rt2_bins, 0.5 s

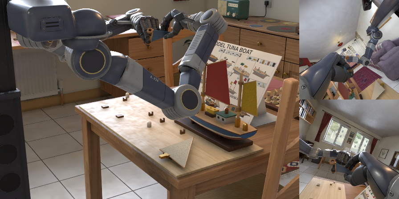R 509 70 371, -17 70 -69, 20 71 68, 15, tips 15 32 123, 24 62 125, 6 63 125, -10 40 65, -21 40 59. L 465 125 336, -20 -74 -65, 17 62 -76, 0, tips 15 -40 125, 16 -54 126, 6 -44 66, -10 -41 59, -21 -41 53. Base. Camera -359 -1230 651, 50 81 -32, 85 -52 -1

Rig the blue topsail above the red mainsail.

0 128 128 128 128 128 128 241 128 131 129 128 124 128 128 123 129 128 128 129 128 128 128 128 128 128 128 128 128 255 128 128 128 128 128 128 128 128 128 128 128 128 128 128 128 128 128 128
